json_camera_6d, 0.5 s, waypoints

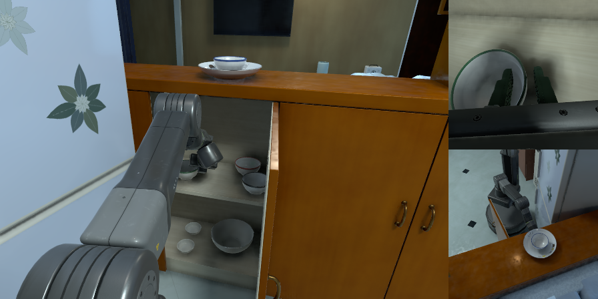R -112 68 1237, -28 20 94, 96 14 25, 28. Camera 634, 1 -91 -41
{"arm": {"position": [-0.112, 0.068, 1.237], "rotation": [0.081, -0.969, 0.232, 0.957, 0.140, 0.253], "gripper": 0.028}}

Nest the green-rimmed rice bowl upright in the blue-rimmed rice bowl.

{"arm": {"position": [-0.112, 0.068, 1.237], "rotation": [0.080, -0.969, 0.232, 0.957, 0.140, 0.253], "gripper": 0.000}}
